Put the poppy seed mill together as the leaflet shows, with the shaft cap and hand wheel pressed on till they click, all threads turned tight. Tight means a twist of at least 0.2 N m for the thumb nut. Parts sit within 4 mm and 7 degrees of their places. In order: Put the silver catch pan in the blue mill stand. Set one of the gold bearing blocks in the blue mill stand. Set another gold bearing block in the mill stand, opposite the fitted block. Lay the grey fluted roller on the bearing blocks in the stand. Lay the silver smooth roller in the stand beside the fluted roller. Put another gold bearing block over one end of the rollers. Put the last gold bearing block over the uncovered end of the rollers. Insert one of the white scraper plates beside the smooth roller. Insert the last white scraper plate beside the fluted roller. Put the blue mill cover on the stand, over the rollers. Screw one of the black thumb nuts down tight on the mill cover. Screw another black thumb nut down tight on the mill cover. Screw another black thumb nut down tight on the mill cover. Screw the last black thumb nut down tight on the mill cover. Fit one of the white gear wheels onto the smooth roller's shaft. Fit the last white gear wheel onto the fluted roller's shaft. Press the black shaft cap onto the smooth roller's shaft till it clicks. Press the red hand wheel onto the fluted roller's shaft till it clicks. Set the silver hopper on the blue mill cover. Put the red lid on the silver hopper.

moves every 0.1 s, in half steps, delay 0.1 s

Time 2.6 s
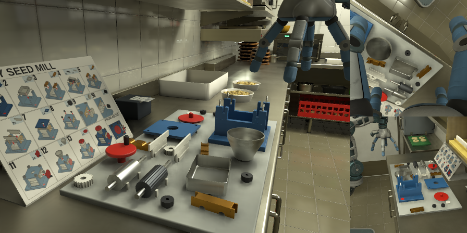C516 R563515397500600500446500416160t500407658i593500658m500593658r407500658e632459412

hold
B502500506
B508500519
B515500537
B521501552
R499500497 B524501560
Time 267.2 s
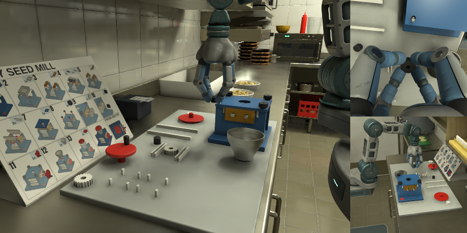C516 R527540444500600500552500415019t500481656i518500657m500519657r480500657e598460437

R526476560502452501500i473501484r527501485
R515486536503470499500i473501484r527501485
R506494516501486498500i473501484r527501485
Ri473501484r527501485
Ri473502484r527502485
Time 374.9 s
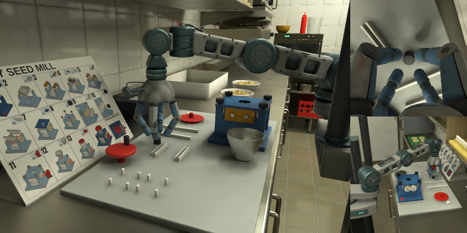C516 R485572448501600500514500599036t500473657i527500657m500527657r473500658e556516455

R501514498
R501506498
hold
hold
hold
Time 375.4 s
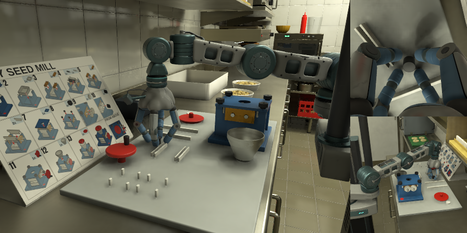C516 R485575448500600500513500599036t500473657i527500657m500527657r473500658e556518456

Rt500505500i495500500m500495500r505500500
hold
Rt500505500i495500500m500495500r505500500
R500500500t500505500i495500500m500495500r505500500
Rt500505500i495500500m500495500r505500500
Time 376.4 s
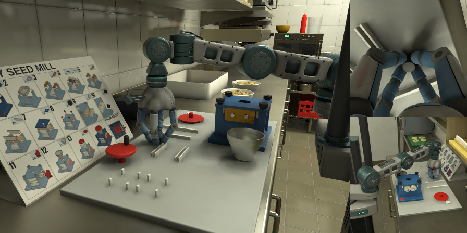C516 R485575448500600500513500599017t500482657i518500658m500518658r482500658e556518456

Rt500523485i465500475m500465475r535500475
R500494500t500522486i466500476m500466476r533500476
R503488499t500521487i467500477r533500477
R508476495500494500500
R517468489500486500500
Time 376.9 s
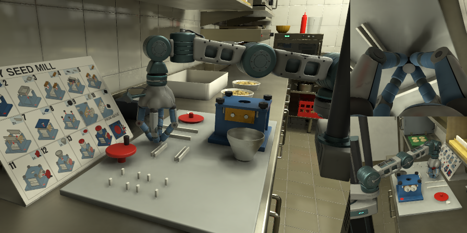C516 R486572448500600500512500599014t500484656i516500656m500517657r484500656e557515456

R534464477500472500500
R551466466501460498500
R561476461500452500500
R560488460500450500500
R547496468499462497500
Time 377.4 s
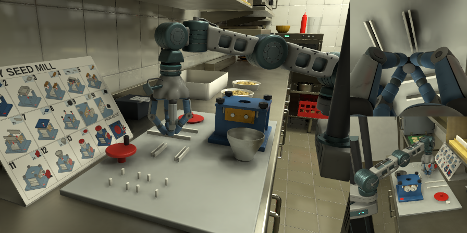C516 R496565440499600500480499598014t500484656i517500656m500517657r484500656e564511457

R528500480499476497500
R514502490
R507500497498496499500
hold
hold
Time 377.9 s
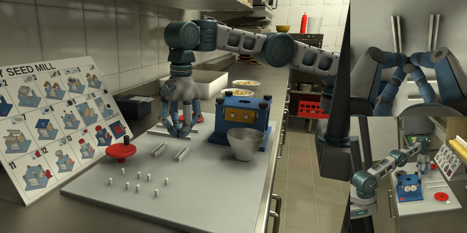C516 R502565437500600500465500594014t500484656i517500656m500517657r484500656e569509457

hold
B505500500
B513500500
B523500500
B532500501
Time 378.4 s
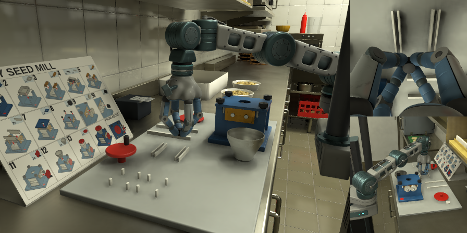C516 R503565440500600500465500594014t500484656i517500656m500517657r484500656e570509459

R501500503 B541500501
B548500502
B555500502
B560500502
B564500502
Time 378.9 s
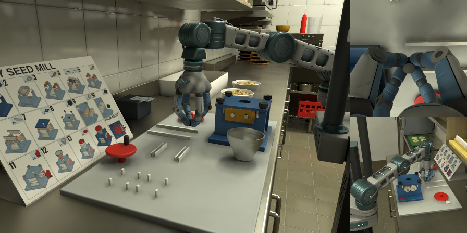C516 R515565466500600500465500594014t500484656i517500656m500517657r484500656e582509487

Rt500520489m500466476 B566500502
B567500502
B567500502
B565500502
B561500502
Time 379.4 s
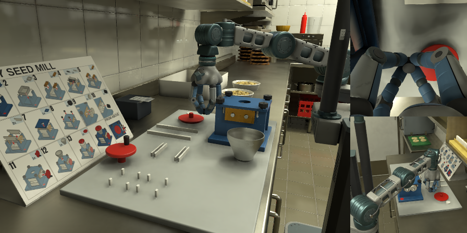C516 R529565500500600500464500593014t500484656i517500656m500517657r484500656e596509521

B557500502
B552500502
B544500502
B536500501
B528500501
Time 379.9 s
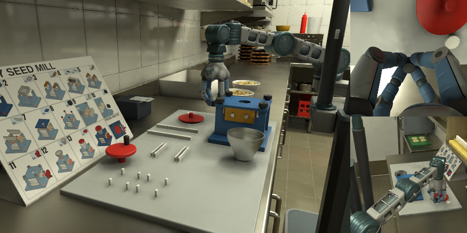C516 R538565522500600500464500593014t500484656i517500656m500517657r484500656e604509542

B519500501
B509500500
hold
hold
hold
